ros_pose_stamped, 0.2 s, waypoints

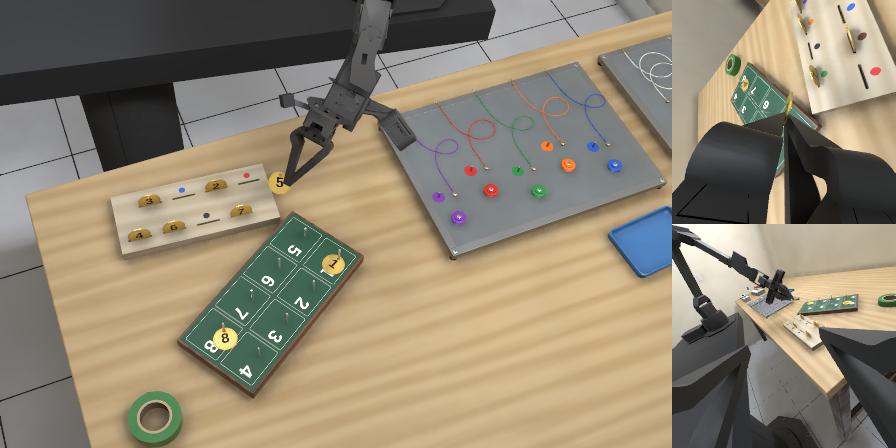R 311 -180 187, 28 94 -19, 95 -30 -10, 66. L 462 216 93, 48 -56 -67, -65 29 -71, 1. Camera 1064 86 960, -51 16 -84, 23 97 5
right_pose: {position: {x: 0.3108, y: -0.1802, z: 0.1873}, orientation: {x: -0.641, y: -0.431, z: -0.488, w: 0.406}}
right_gripper: {position: 0.0660}
left_pose: {position: {x: 0.4617, y: 0.2160, z: 0.0933}, orientation: {x: -0.445, y: 0.798, z: -0.399, w: 0.081}}
left_gripper: {position: 0.0009}

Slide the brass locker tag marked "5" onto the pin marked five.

right_pose: {position: {x: 0.3110, y: -0.1802, z: 0.1873}, orientation: {x: -0.642, y: -0.432, z: -0.488, w: 0.405}}
left_pose: {position: {x: 0.4716, y: 0.2211, z: 0.0908}, orientation: {x: -0.403, y: 0.799, z: -0.432, w: 0.112}}
left_gripper: {position: 0.0000}
